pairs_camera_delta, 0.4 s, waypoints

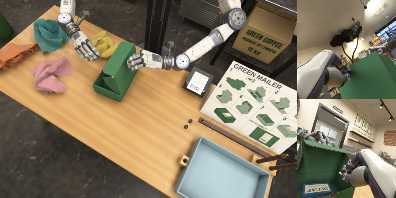R -242 -206 889, 60 70 39, 24 32 -92, 0, tips 14 42 123, 21 51 126, 4 50 125, -12 51 122, -27 53 109. L -80 -162 836, -88 22 41, 46 29 84, 0, tips 14 -43 123, 22 -52 126, 4 -52 125, -12 -51 122, -27 -53 109. Base. Camera 884, 7 -43 -90

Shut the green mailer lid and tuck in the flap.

R: position x=+0 y=+0 z=+0 grip=+1 thumb thumb_x=+1 thumb_y=+3 thumb_z=-1 index index_x=+0 index_y=-2 index_z=-1 middle middle_x=+0 middle_y=+0 middle_z=+0 ring ring_x=+0 ring_y=+1 ring_z=+0 little little_x=+0 little_y=+1 little_z=+0 | L: position x=-38 y=-8 z=+20 rotation rx=-10.4 ry=-0.5 rz=+5.5 thumb thumb_x=+0 thumb_y=-3 thumb_z=-1 index index_x=+0 index_y=+1 index_z=-1 middle middle_x=+0 middle_y=+1 middle_z=+0 ring ring_x=+0 ring_y=+0 ring_z=+0 little little_x=+0 little_y=+0 little_z=+0 | base forward=+0 left=+0 turn_left=+0.0
